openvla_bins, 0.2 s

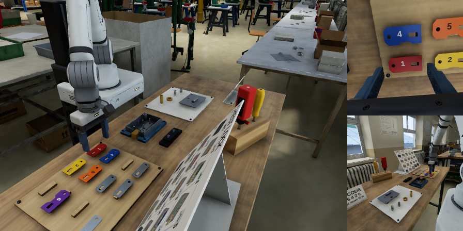R -248 81 711, -3 86 52, -49 44 -75, 72. Base. Camera 490, 2 -85 -52

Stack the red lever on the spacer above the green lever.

127 135 132 128 128 127 167 128 128 128
